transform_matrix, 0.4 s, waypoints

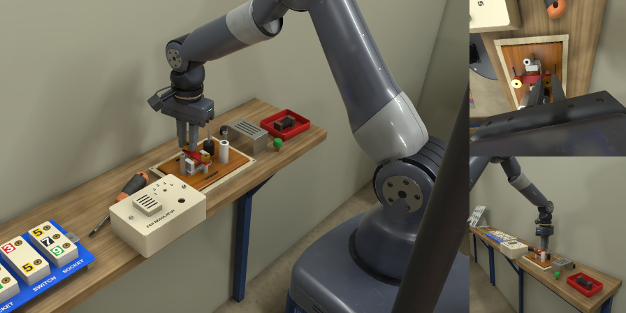R 560 101 68, 1 0 -100, 94 35 1, 17. Base. Camera -242 671 720, 61 -55 -57, -64 -76 4
matrix: -0.350 0.937 0.010 0.560 0.937 0.350 -0.002 0.101 -0.006 0.009 -1.000 0.068; gripper: 0.017
base: 0.000 0.000 0.000

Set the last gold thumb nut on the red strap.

matrix: 0.410 0.912 0.007 0.560 0.912 -0.411 0.007 0.101 0.010 0.004 -1.000 0.066; gripper: 0.000
